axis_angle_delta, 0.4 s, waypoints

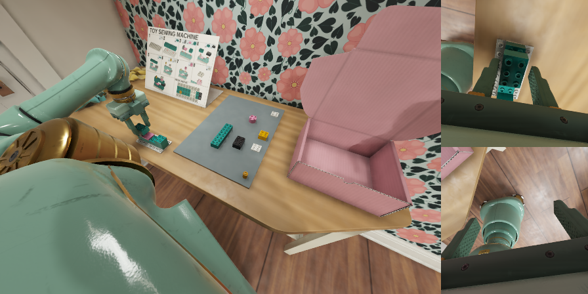R 457 -227 229, 0 0 -100, 0 -100 0, 110. L 211 566 61, 1 0 -100, 94 34 0, 45. Base. Head 49 49. Camera 159 59 424, 43 50 -75, 75 -66 0

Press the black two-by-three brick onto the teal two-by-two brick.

right position: 0.0 0.0 0.0
left position: 0.5 -0.6 2.9; rotation: 0.00 -0.01 1.00 3.7; gripper: 5.8
base: 0.0 0.0 0.0
